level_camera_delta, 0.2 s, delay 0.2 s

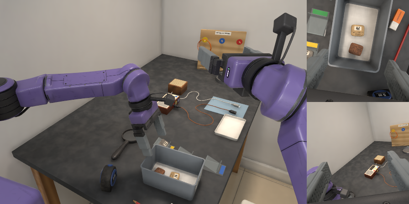R 153 190 498, -20 7 98, 98 8 20, 94. L 3 507 584, 29 95 -14, -42 0 -91, 94. Camera 655, 0 53 85, 100 0 0

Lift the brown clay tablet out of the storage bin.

R500500500 L502518499500500499457
